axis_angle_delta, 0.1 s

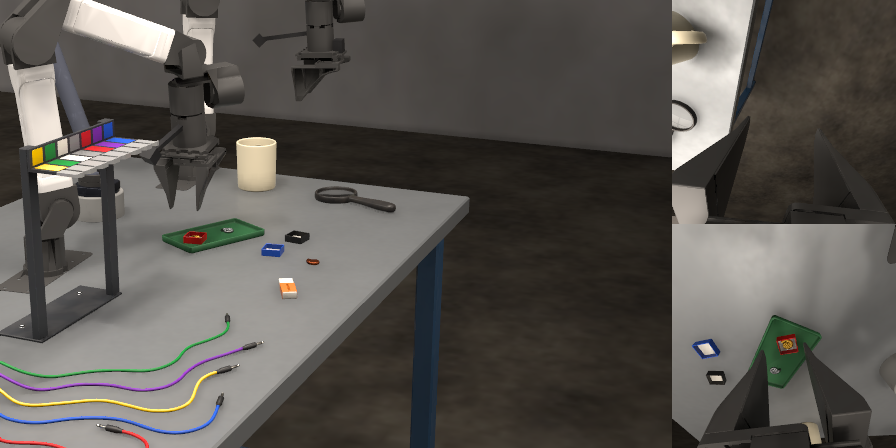R 236 -146 86, 0 11 -99, -100 -5 0, 44. L 259 465 163, 5 4 -100, -4 100 3, 75. Camera 935 -1809 616, -24 92 -30, 97 26 1

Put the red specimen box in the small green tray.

right position: -0.1 -1.3 0.5; rotation: -1.00 -0.06 -0.01 4.3
left position: 0.0 0.0 0.0
